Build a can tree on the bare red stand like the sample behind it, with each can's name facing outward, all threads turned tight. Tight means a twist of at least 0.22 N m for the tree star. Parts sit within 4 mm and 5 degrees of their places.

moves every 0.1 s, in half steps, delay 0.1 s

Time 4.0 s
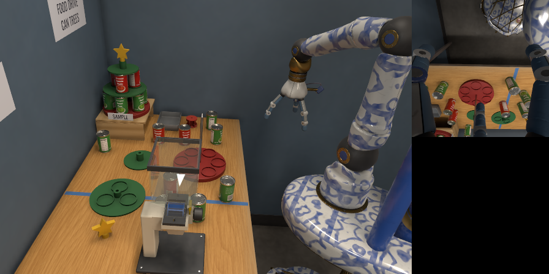C532 R580631503500600500450500414142t500418647i571541647m429541647e615539435

hold
R500498500t500506500i495497500m505497500
Rt500512500i490494500m510494500
R500498500t500511500i490494500m510494500
Rt500509499i491495499m509495499
Rt500506500i491495500m509495500
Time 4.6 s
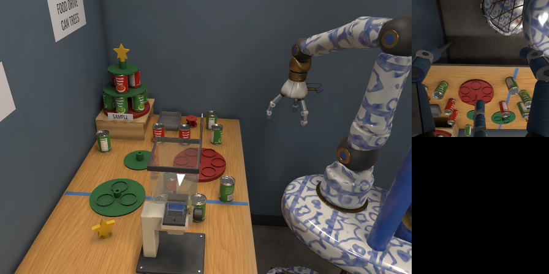C532 R580631503500600500450500414126t500429647i562536647m438536647e616539435

Rt500505500i490495500m510495500
Rt500506500i490494500m510494500
Rt500507500i490494500m510494500
Rt500508500i490494500m510494500
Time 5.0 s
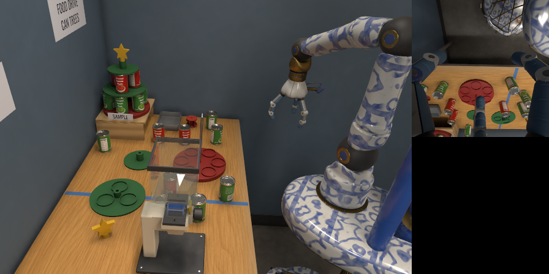C532 R580631503500600500450500414105t500436647i551530647m449530647e616539435

Rt500508500i490494500m510494500
R500492500t500508500i496498500m504498500e500494500
R500478500t500508500i496498500m504498500e500478500
R500464500t500509500i497498500m503498500e500464500
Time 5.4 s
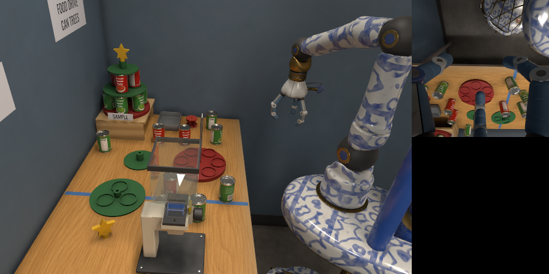C532 R580630503500600500450500414082t500446647i540523647m460523647e616539435

R500458500t500501500i499499500m501499500e500458500
R500460500t500507499i489493498m511493498e500458500
R500470500t500503500i499499500m501499500e499468503
Rt500507499i492496498m508496498
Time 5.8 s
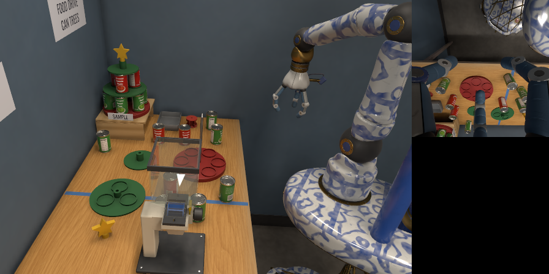C532 R580622503500600500450500414073t500452647i537521647m463521647e616531435

Rt500502500i504503500m496503500
hold
Ri505503501m495503501
hold
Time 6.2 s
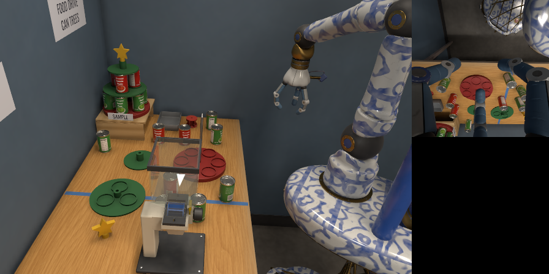C532 R580620503500600499450500414066t500458646i535520646m465520646e616529435

B500499501
B502494505
B507486512
B511476521
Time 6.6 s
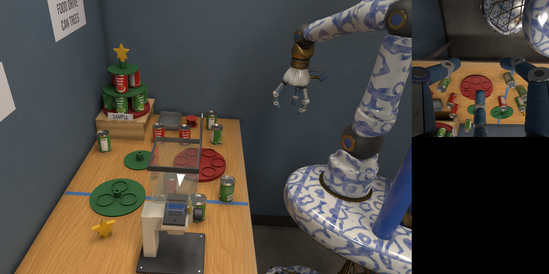C532 R579620504500600500451500413070t500457646i537522647m463522647e616529436

B515467529
B519459537
B523453543
B526447547
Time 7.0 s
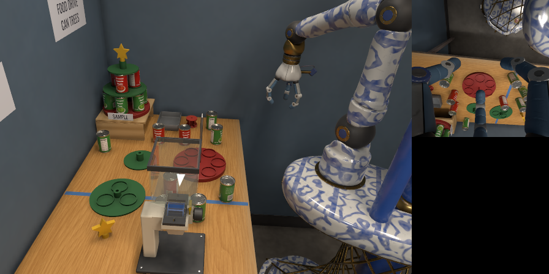C532 R574620516500600500459500409070t500457646i537522647m463522647e617529450

B528443550
B529441552
B529441553
B529441553
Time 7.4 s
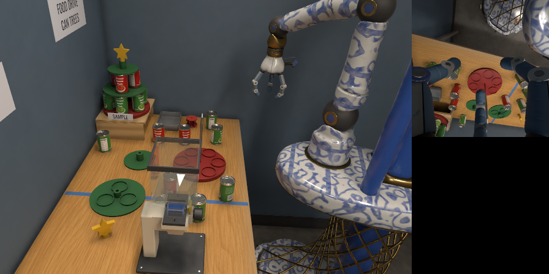C532 R562620535500600500474500403070t500457646i537522647m463522647e615529475

B528443551
B525447548
B522453543
B519459537
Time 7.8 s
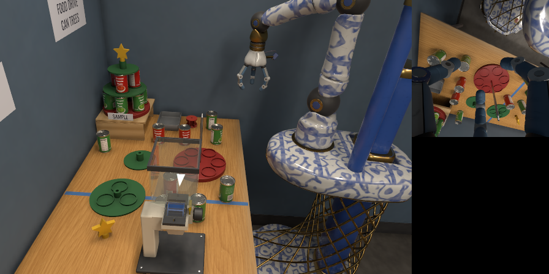C532 R548620550501600500489500401070t500457646i537522647m463522647e609529500

B516467529
B512475522
B507484514
hold
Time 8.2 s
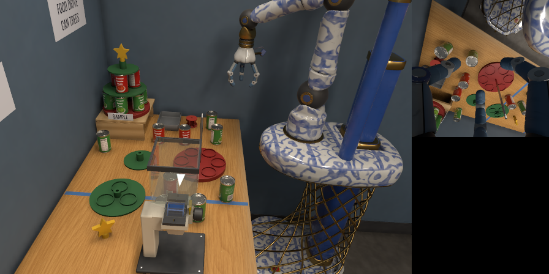C532 R540620558501600500497500400070t500457646i537522647m463522647e604529515

hold
hold
hold
hold
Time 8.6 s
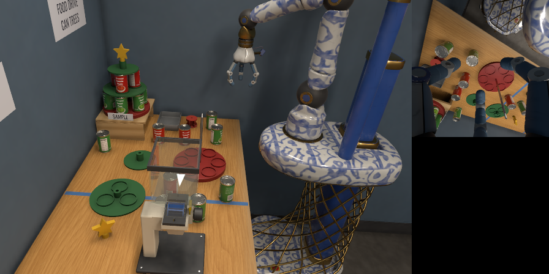C532 R540620558501600500498500400070t500457646i537522647m463522647e603529516

R488522515500506500500
R472546530500514500500
R460564545500520500500
R456572550501522502500
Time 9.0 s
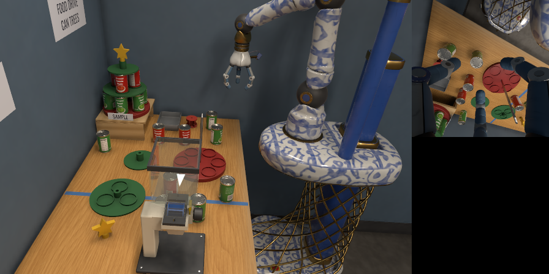C532 R535627563501600499491499400070t500457646i537522647m463522647e598529520

R455576552501524502500
R453578553501526502500
R453578553503524501500
R453578553503524501500
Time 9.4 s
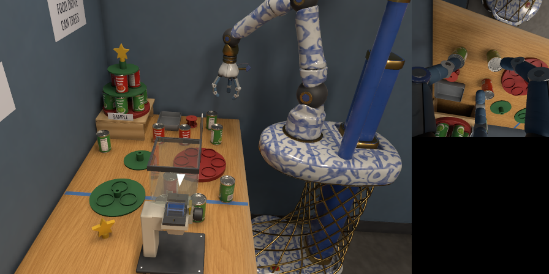C532 R526644574501600499473499404070t500457646i537522647m463522647e582533534

R453578553501524502500
R455576552501524502500
R462564544503520501500
R471548535504514503500
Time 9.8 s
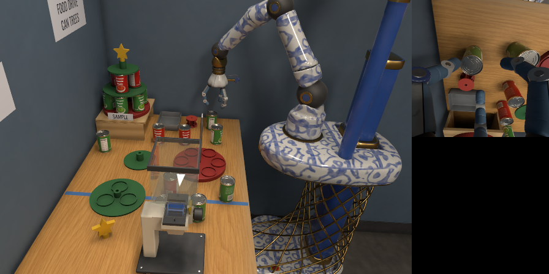C532 R516661585501600499456499410070t500457646i537522647m463522647e566543548

R485526519502508504500
R494508505501504502500
hold
hold
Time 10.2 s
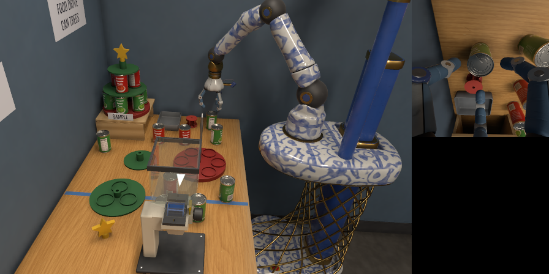C532 R513666588500600499451500413070t500457646i537522647m463522647e561548552

R500526500
R497552499
R497560499
R499554498
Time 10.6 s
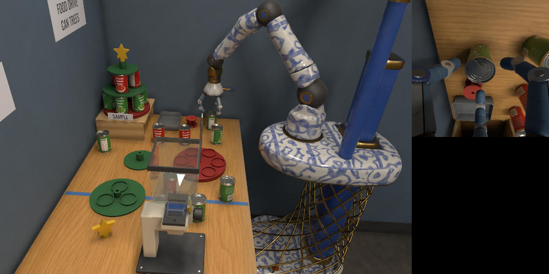C532 R512674588500600499451500413070t500457646i537522647m463522647e558551554

R500532500
R500510500
hold
Rt500502500i498498500m502498500
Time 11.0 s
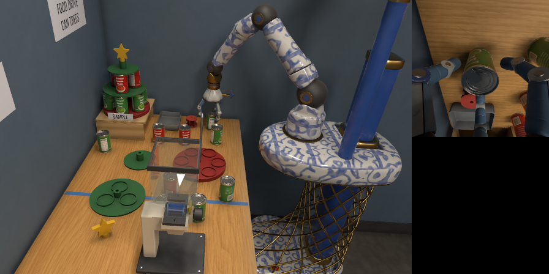C532 R512679588500600500451500413070t500457646i537522647m463522647e555555556

Rt500508500i493496500m507496500
Rt500512500i490494500m510494500
Rt500512500i490494500m510494500
Rt500501500i497498500m503498500
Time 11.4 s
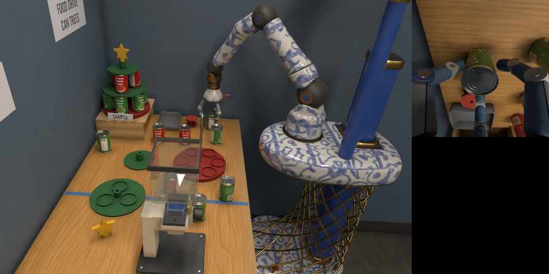C532 R512679588500600500451500413053t500466646i530517647m470518647e555554556

Rt500504499i494496498m506496498
Rt500509496i487493494m513493494
Rt500513495i484491493m516491493
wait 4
R500496500
hold
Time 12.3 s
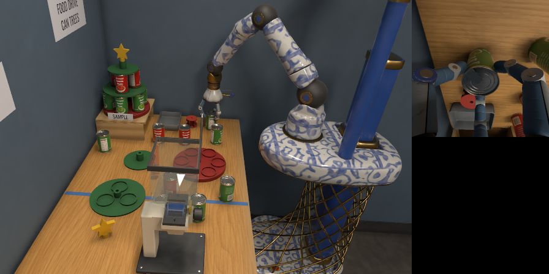C532 R512679588500600500451500413047t500469646i528516646m472516646e555555556

hold
hold
R500470500
R499440498
R501416493
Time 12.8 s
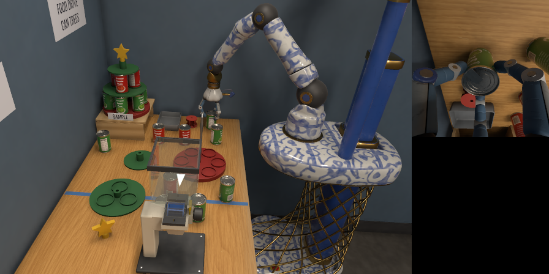C532 R512677588500600500451500413047t500469646i528516646m472516646e556553555

R499404485
R499408462500496500500
R497426437500492500500
R495454415500488500500
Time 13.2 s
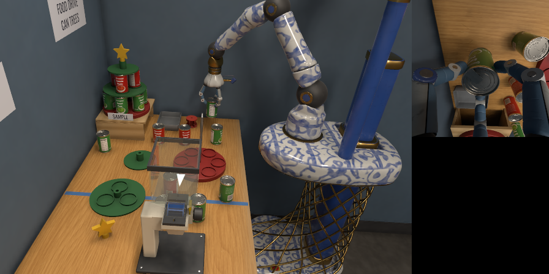C532 R512658584500600500452500412047t500469646i528516646m472516646e565543547

R496478403499486498500
R495492397499484498500
R494498395500484500500
R496500394498486501500
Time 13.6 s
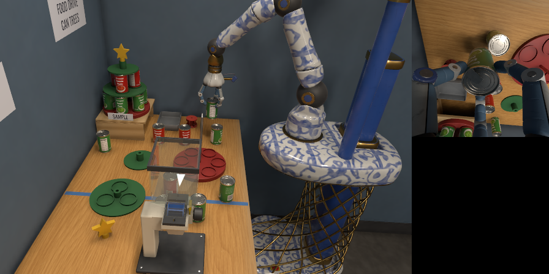C532 R511651564500600501462501408047t500469646i528516646m472516646e570538537

R495500397497486499500
R495506397499484498500
R495516402499484498500
R495530420498488501500
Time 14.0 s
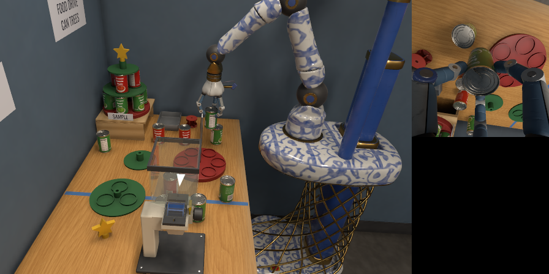C532 R510652541500600501473501404047t500469646i528516646m472516646e571536529

R497544441498492501500
R497554463
R499560480
R500558491
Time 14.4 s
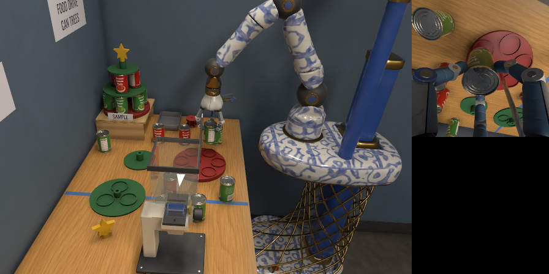C532 R509661527500600501479501402047t500469646i528516646m472516646e565538526

R501548497
R502528499
Ri486490494
hold
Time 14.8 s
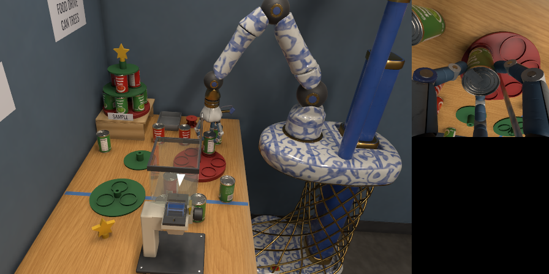C532 R509672525500600500479500402047t500469646i528516646m472516646e557542527

hold
R502498499
R504500500
R503504501500498500500
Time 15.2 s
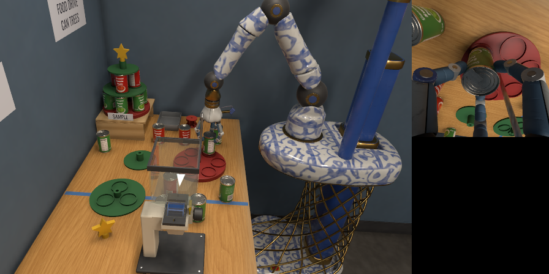C532 R509672525500600500479500402047t500468646i528515646m473516646e557542527

R501508502
R500510500
R500512500
R500508500
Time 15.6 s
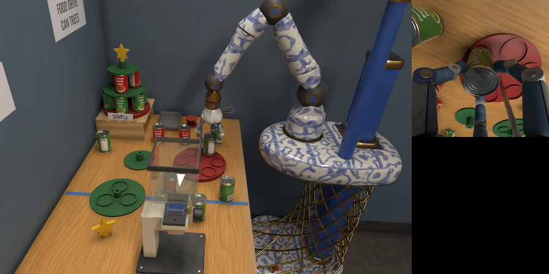C532 R510674525500600500480500402047t500468646i528515646m473516646e556543527

hold
Ri484492494m514492495
hold
Rt500508498i488495496m511494497
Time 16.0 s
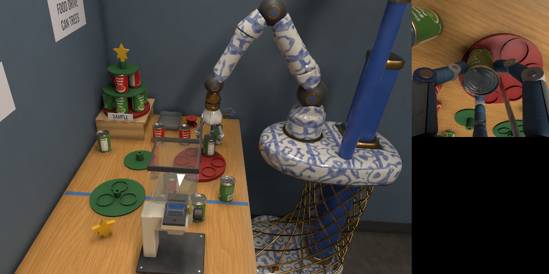C532 R510675525500600500480500402047t500469645i529514646m473515645e555544527

Rt500503499i496498499m504498499
Rt500499500i501500500m500501500
Rt500499500i502500500m499501500
Rt500498500i502501500m499501500
Rt500498500i502501500m499501500
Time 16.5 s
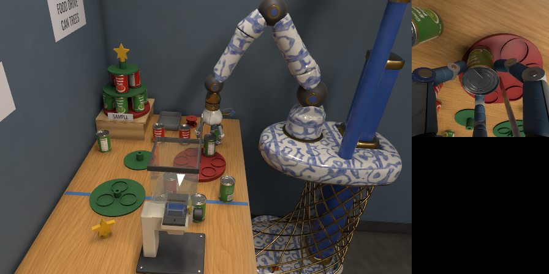C532 R510675526500600500480500402051t500467646i530515646m471515646e555544527

hold
hold
R500496500i500501500m499501500
R501474502t500499500i500502500m498502500
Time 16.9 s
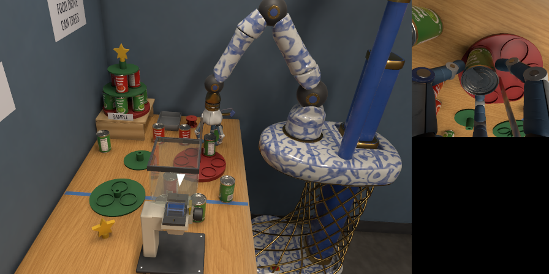C532 R510675525500600500480500402054t500465646i532516646m470516646e555544527

R506450504500502500500t500497501i502503501m496503501
R530444510500508500500t500493501i506504501m494505501
R550454524500514500500i505504500
R544480556500520500500i504503500
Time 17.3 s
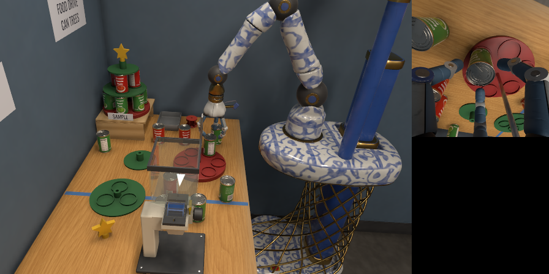C532 R514665527500600500476500403064t500460647i535519647m465520647e563539527

R527502583499526498500t500498500m498501500
R509512597499528498500
R497512596500528500500
R493508580500522500500
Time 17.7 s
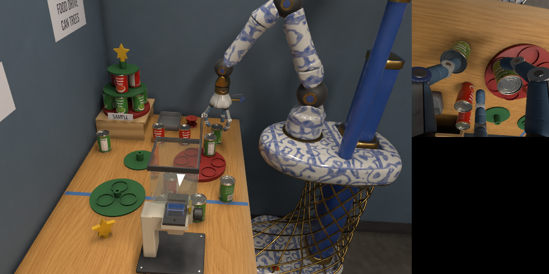C532 R519665545500600500458500409069t500457647i537521647m463521647e568537532

R494506559502516499500
R497502533
hold
R500500500
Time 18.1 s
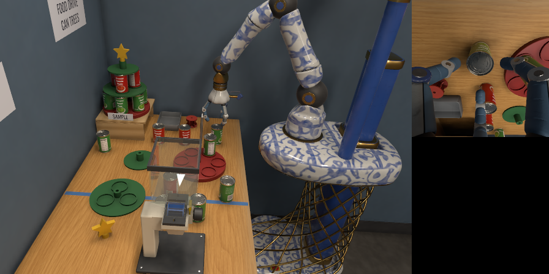C532 R518666556500600500449500414070t500457647i537521647m463521647e566540537

R499500498500500500500
R500504500
R502526499
R504550498500502500500
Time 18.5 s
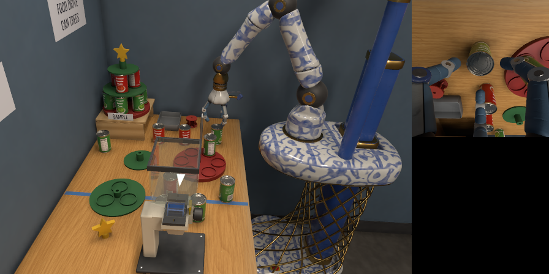C532 R518667556500600500449500414070t500457647i537521647m463521647e565540537

R502560499
R500554500
R500530500
R500508500
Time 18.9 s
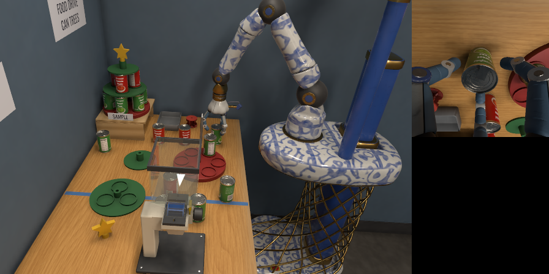C532 R518679556501600500448500415070t500457647i537521647m463521647e558545541

hold
R500500500t500503500i498499500m503498500
Rt500509500i493496500m508496500
Rt500512500i490494500m511494500
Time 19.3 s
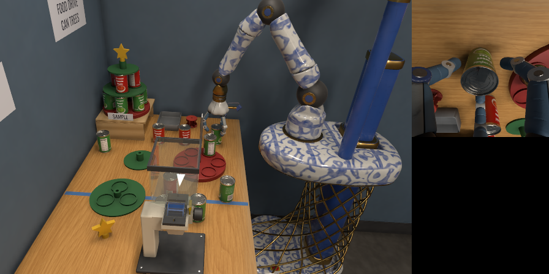C532 R518679556500600500448500415067t500459647i537521647m464521647e557546541

Rt500512500i489494500m510494500
Rt500503499i496498499m504498499
Rt500505498i493496498m508495497
Rt500511495i487492494m514491493
Rt500514495i484491493m517489492
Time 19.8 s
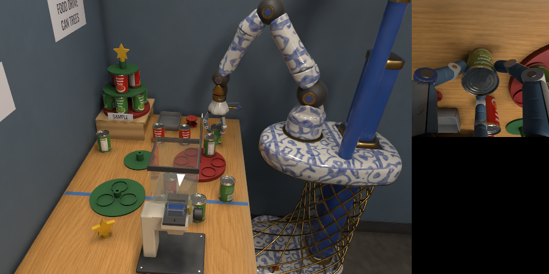C532 R518679556500600500448500415049t500468646i528516646m472517647e557546541

Rm516490493
hold
hold
R504474489500498500500
R510450475500494500500
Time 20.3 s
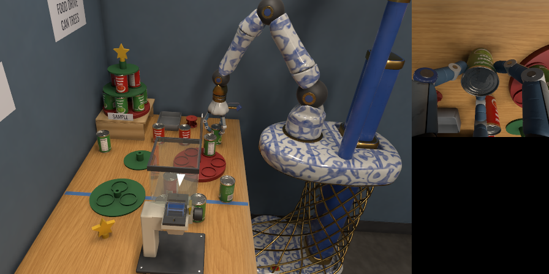C532 R518680556500600500448500415047t500468646i527516646m473516646e557546541

R524452445500490500500
R533466418500486500500
R535470406500482500500
R534472404500482500500
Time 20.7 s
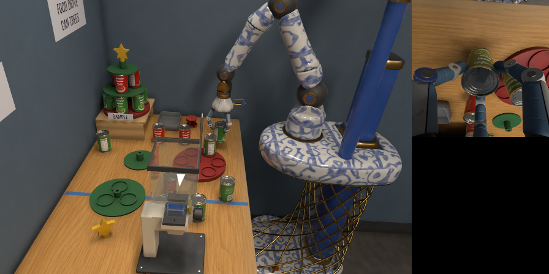C532 R522670545500600500454500411047t500468646i527516646m473516646e566539533

R527472403497480499500
R515470402497478499500
R490470406499480498500i486492495m515489494
R466476416499482498500
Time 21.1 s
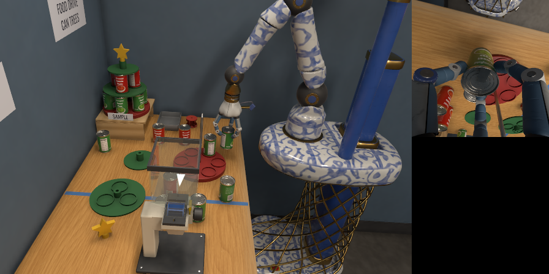C532 R528664523499600500469500405047t500468646i527516646m473516646e575534523

R456504439497486499500
R459534463497490499500
R472548481e441526490
R490546494
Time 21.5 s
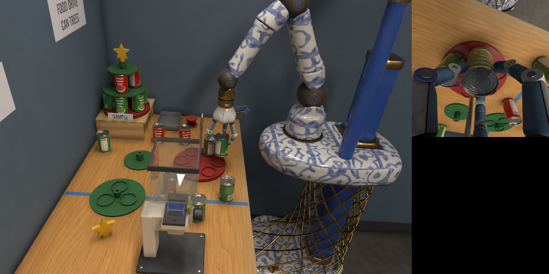C532 R520665510500600500479500402047t500468646i527516646m473516646e568536520

R499528498
hold
hold
hold
